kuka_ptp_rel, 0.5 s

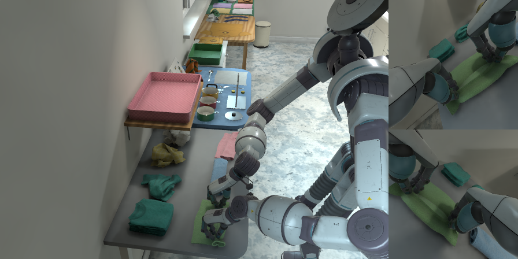R joints 55 10 -84 99 5 -84 76, 521 222 770, 1 0 -100, 99 16 1, 0, tips 22 47 154, 31 63 155, 5 62 154. L joints 22 71 -44 114 26 -38 48, 521 384 768, 1 1 -100, -98 18 -1, 0, tips 23 -46 154, 32 -65 156, 6 -63 154. Torso joints 535. Base. Camera 456 1285 1892, 13 -82 -56, -99 -15 -1

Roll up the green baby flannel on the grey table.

R: PTP_REL {A1 0.11, A2 0.05, A3 0.59, A4 1.47, A5 0.75, A6 -1.53, A7 -0.42}
L: PTP_REL {A1 -0.13, A2 1.45, A3 0.29, A4 1.61, A5 1.08, A6 -0.63, A7 0.35}
